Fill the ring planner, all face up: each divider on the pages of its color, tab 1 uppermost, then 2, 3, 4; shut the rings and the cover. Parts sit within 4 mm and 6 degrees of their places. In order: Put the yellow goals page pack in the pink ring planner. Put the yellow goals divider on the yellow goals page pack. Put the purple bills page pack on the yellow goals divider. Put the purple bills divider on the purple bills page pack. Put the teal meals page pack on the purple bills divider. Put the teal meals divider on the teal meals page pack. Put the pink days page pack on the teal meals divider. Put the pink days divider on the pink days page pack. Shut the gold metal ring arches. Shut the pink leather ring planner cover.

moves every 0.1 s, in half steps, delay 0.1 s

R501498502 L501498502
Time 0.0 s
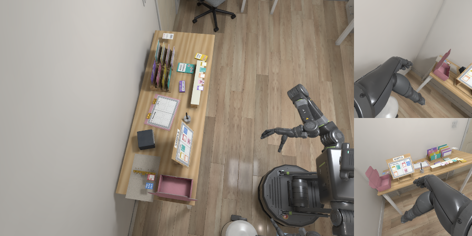C566 R611845356447567447427496568096t515488623i521606624m504606625r487607622l472604602e664844436 L590857245445558560573498569096t515512623i521394624m504394625r487393622l472396602e681860177

R503494501 L503494501
R504484500e493500495 L503484501e504482500
R504470500e491494491 L504468500e511460499
R504458500501500502500e492486488 L504454500499500503500e519434497
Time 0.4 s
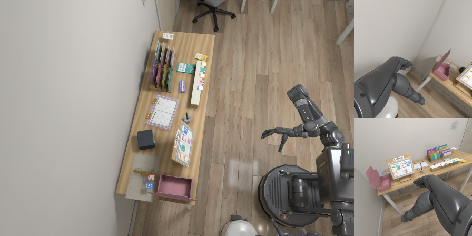C566 R611843356448567447427496568096t515488623i521606624m504606625r487607622l472604602e664844436 L590855245445558560573498569096t515512623i521394624m504394625r487393622l472396602e681859177

R504448503e497476490 L505446502e524414499
R504444503e497470488 L504442503e527398500
R501448502e500470491 L501450502e523404502
R501450502e503468492 L500450500e521410503
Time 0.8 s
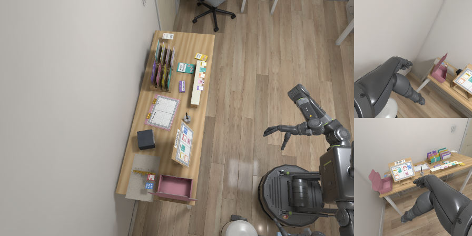C566 R612833356447567448427495568096t515488623i521606624m504606625r487607622l472604602e662840434 L591845245444557560573499569096t515512623i521394624m504394625r487393622l472396602e685844177

R500450500e503466492 L500448500e520412504
R501450502e504466494 L501450502e515416504
R501452502e504464494 L501452502e513420505
R499452503e504466494 L499452503e511426504
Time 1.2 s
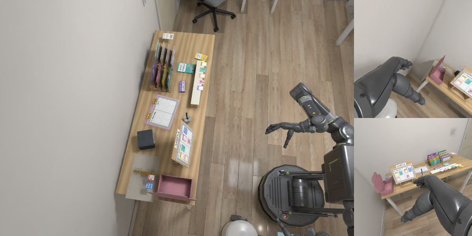C566 R612823356447567448427495568096t515488623i521606624m504606625r487607622l472604602e663833432 L591835245444557560573499569096t515512623i521394624m504394625r487393622l472396602e689826178

R498454501e504466494 L498452501e509430505
R498456501e502466495 L498454501e506436504
R498458501e502468495 L499458503e505442502
R499454503e499468494 L499454503e504440503
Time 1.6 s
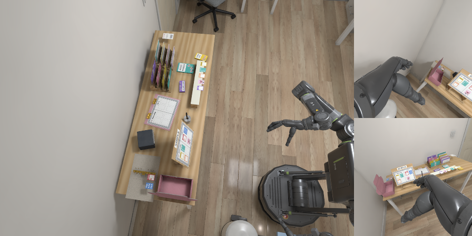C566 R612813356447567448427495568096t515488623i521606624m504606625r487607622l472604602e663825431 L590825245444557560573499569096t515512623i521394624m504394625r487393622l472396602e691809179

R499452503e498468492 L499452503e504438503
R499452503e498468492 L499452503e504440503
R498456501499500498500e496470491 L501454502501500497500e503444501
R498458501e495472489 L500456500e501448502
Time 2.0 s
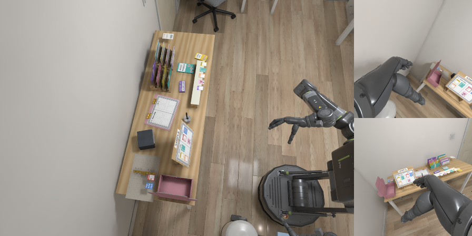C566 R611805356447567448427495568096t515488623i521606624m504606625r487607622l472604602e663820429 L590817245444557560573499569096t515512623i521394624m504394625r487393622l472396602e691800179

R498462501e493476490 L498460501e500452500
R499470503e494484492 L498470501e497462499
R501482502e491500491 L499482503
Re490508489
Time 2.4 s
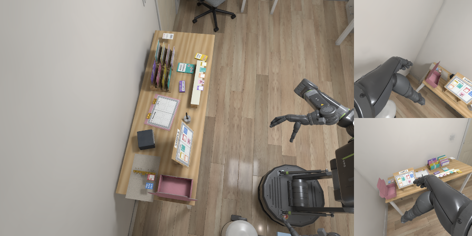C566 R611799356448567447427496568096t515488623i521606624m504606625r487607622l472604602e662815427 L590810245445558560573498569096t515512623i521394624m504394625r487393622l472396602e691791179

R501500502
hold
hold
hold
hold
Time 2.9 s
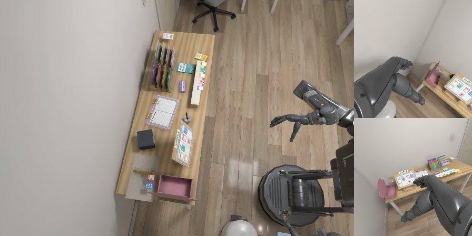C566 R611798356448567447427496568096t515488623i521606624m504606625r487607622l472604602e661816426 L590810245445558560573498569096t515512623i521394624m504394625r487393622l472396602e691790179

B503498502
B507494506
B513488511
B519483515
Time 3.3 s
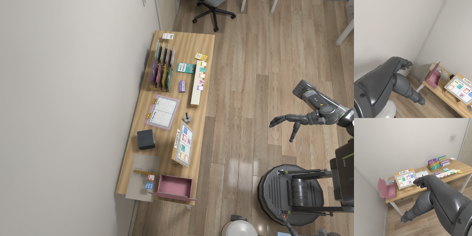C566 R610798356448567447426495567096t515488623i521606624m504606625r487607622l472604602e659816427 L590810244444557560572498569096t515512623i521394624m504394625r487393622l472396602e691790180

B525479519
B530475523
B534471526
B539467530
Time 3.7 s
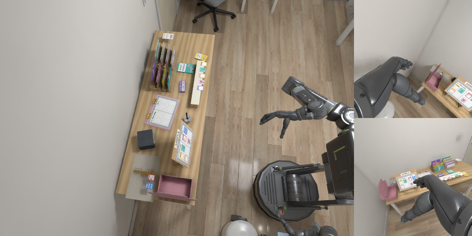C566 R597798361451567444422496563096t515488623i521606624m504606625r487607622l472604602e645816433 L584810248441558556568498573096t515512623i521394624m504394625r487393622l472396602e689789188

R498498501 B543465534
B548461537
B551459539
B553457540
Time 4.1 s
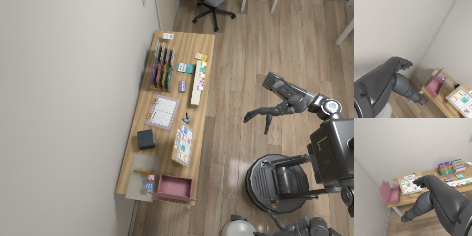C566 R576798366457567440416495555096t515488623i521606624m504606625r487607622l472604602e617816442 L574810252435557550560498580096t515512623i521394624m504394625r487393622l472396602e685790203

B556455543
B557453544
B558453545
B559453545
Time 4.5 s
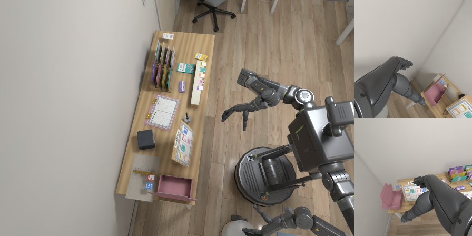C566 R549798369465567435410496544096t515488623i521606624m504606625r487607622l472604602e581816450 L561810256430558542550498587096t515512623i521394624m504394625r487393622l472396602e678790220

B559453545
B558453544
B557454544
B555455543
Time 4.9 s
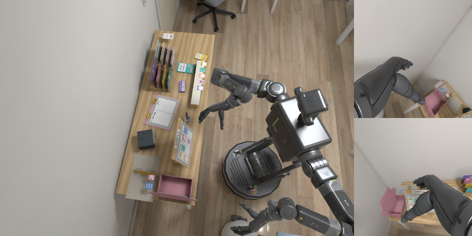C566 R520798369474567431405496532096t515488623i521606624m504606625r487607622l472604602e542816453 L546810259425558532538498592096t515512623i521394624m504394625r487393622l472396602e667790238

B553457541
B551458539
B548461537
B543464534
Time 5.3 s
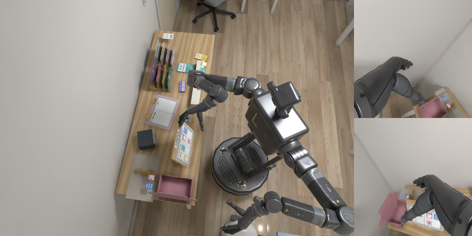C566 R494798366482567428402496520096t515488623i521606624m504606625r487607622l472604602e505816451 L534810259422558523527498596096t515512623i521394624m504394625r487393622l472396602e656790253

B539468530
B534471527
B529475523
B524479519
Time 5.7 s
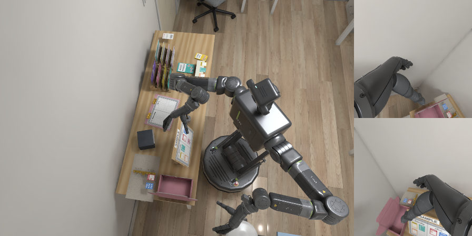C566 R476799361489567427401496512096t515488623i521606624m504606625r487607622l472604602e479816447 L524810259420558517519498598096t515512623i521394624m504394625r487393622l472396602e646790264

B519484515
B514489510
B508494506
hold
